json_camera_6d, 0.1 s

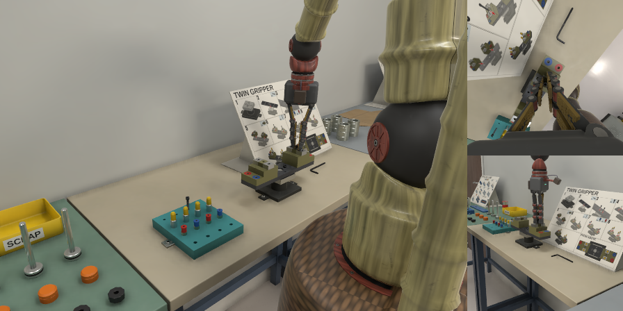R 192 -43 1069, 0 92 39, 97 10 -23, 8. Camera 504, 1 -93 -38
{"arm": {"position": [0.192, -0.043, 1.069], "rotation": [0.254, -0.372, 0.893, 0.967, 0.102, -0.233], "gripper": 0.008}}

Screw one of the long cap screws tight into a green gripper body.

{"arm": {"position": [0.193, -0.043, 1.069], "rotation": [0.411, -0.349, 0.842, 0.912, 0.160, -0.378], "gripper": 0.000}}
